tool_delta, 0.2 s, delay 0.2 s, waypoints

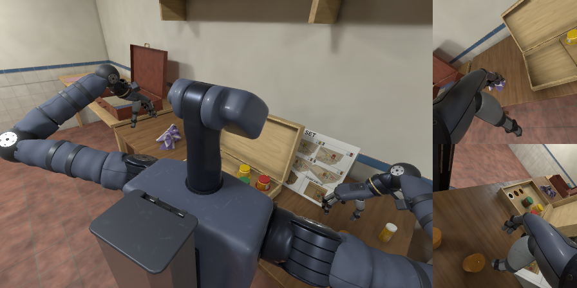R 437 560 480, 0 100 1, -93 -1 38, 65, tips 15 7 125, 24 87 126, 6 87 126, -10 40 66, -22 39 60. L -291 353 775, 0 100 0, -48 0 -88, 96, tips 15 12 123, 21 -106 124, 4 -106 125, -13 -107 122, -28 -104 102. Base. Camera 708, 1 51 86, 100 -2 0

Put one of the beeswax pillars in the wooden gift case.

R511464535501501489499t500500500i500500500m500500500r500501499l500501499 L500500500 B500500501
